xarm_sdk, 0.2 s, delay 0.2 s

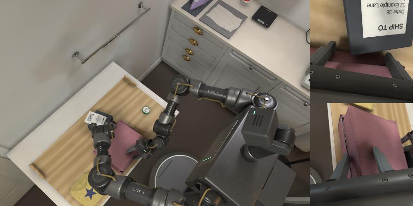R 415 192 931, 41 60 -69, 84 5 54, 52. L 628 178 880, 27 -15 -95, 4 -99 17, 110. Base. Camera 285 370 2136, 18 -39 -91, -78 -62 11
right.set_servo_cartesian([415.2, 192.3, 930.6, 142.1, -28.9, 113.7])
right.set_gripper_position(402)
left.set_servo_cartesian([628.2, 178.2, 879.8, 170.1, -14.8, 4.9])
left.set_gripper_position(850)
base.move(0.0, 0.0, 0.0)

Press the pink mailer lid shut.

right.set_servo_cartesian([394.6, 191.4, 917.6, 142.2, -28.9, 113.7])
right.set_gripper_position(431)
left.set_servo_cartesian([626.7, 178.1, 878.5, 169.7, -14.7, 5.5])
